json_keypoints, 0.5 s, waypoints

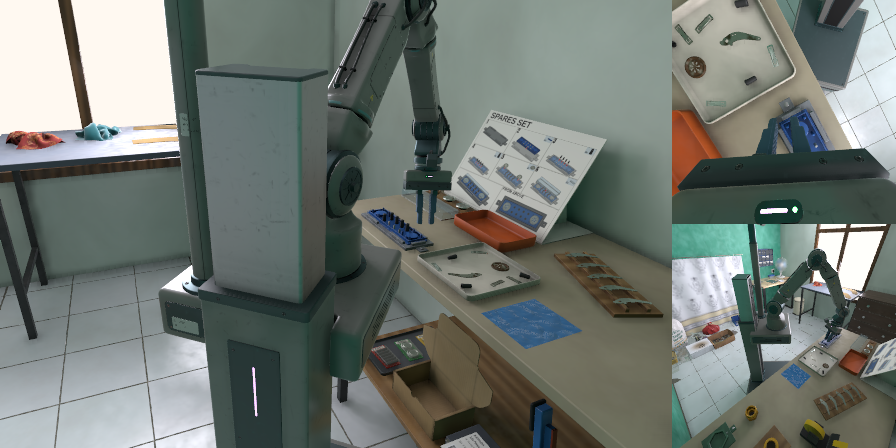R 436 -135 73, -26 -9 -96, -32 95 0, 18. Base. Camera -671 -270 533, 87 29 -40, 33 -95 2
{"arm": {"points": [467.3, -123.4, 188.7, 441.8, -152.6, 73.6, 429.6, -116.8, 73.4]}, "base": [0.0, 0.0, 0.000]}

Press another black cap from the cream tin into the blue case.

{"arm": {"points": [381.8, -178.8, 183.3, 384.8, -201.3, 64.0, 401.4, -167.3, 64.0]}}
